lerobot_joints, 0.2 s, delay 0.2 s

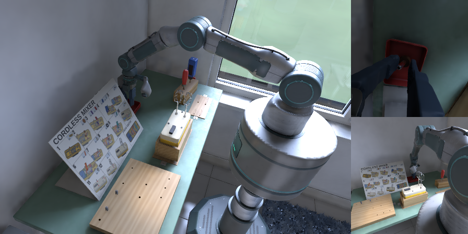R joints 18 77 55 0 50 -95, 706 -214 830, -3 1 -100, -98 21 3, 26. Torso joints 319. Base. Camera 351 767 1661, 8 -75 -66, -97 -20 10
{"j1.pos": 17.5, "j2.pos": 76.8, "j3.pos": 54.6, "j4.pos": -0.2, "j5.pos": 50.0, "j6.pos": -95.4, "grip.pos": 29, "t1.pos": 319.5, "forward.pos": 0.0, "left.pos": 0.0, "turn_left.pos": 0.0}

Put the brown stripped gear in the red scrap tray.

{"j1.pos": 17.6, "j2.pos": 76.1, "j3.pos": 56.1, "j4.pos": -0.2, "j5.pos": 49.1, "j6.pos": -95.4, "grip.pos": 29, "t1.pos": 319.5, "forward.pos": 0.1, "left.pos": -0.1, "turn_left.pos": 0.0}
